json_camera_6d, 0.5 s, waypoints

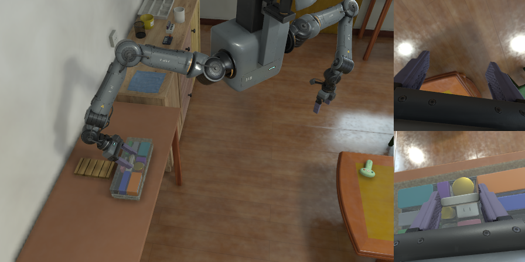R -284 123 1519, 70 54 46, -13 74 -66, 61. L 684 -135 1919, 2 67 74, 75 -50 43, 94. Base. Camera 1974, -2 -67 -74
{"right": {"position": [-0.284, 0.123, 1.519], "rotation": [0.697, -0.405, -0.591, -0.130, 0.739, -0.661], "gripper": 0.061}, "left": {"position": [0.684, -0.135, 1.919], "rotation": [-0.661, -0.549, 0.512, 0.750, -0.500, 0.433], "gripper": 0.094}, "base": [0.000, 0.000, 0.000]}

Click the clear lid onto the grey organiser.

{"right": {"position": [-0.283, 0.125, 1.520], "rotation": [0.695, -0.403, -0.596, -0.137, 0.739, -0.659], "gripper": 0.051}, "left": {"position": [0.684, -0.135, 1.918], "rotation": [-0.661, -0.548, 0.512, 0.750, -0.500, 0.433], "gripper": 0.094}, "base": [0.000, 0.000, 0.000]}
